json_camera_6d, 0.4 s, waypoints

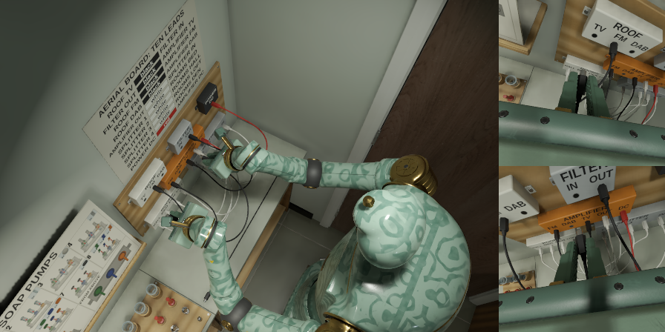R -121 -20 1309, -61 1 79, 51 -76 40, 14. L -215 146 1219, -58 -9 81, 44 -87 22, 14. Base. Camera 1593, -2 -42 -91
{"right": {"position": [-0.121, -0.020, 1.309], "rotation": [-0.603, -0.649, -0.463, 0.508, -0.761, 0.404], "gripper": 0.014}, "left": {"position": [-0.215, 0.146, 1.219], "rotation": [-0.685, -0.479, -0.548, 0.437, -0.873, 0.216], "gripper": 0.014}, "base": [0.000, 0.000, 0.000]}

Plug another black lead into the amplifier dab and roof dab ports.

{"right": {"position": [-0.150, 0.022, 1.357], "rotation": [-0.630, -0.612, -0.479, 0.483, -0.791, 0.375], "gripper": 0.000}, "left": {"position": [-0.223, 0.135, 1.218], "rotation": [-0.644, -0.570, -0.510, 0.486, -0.820, 0.302], "gripper": 0.000}, "base": [0.000, 0.000, 0.000]}
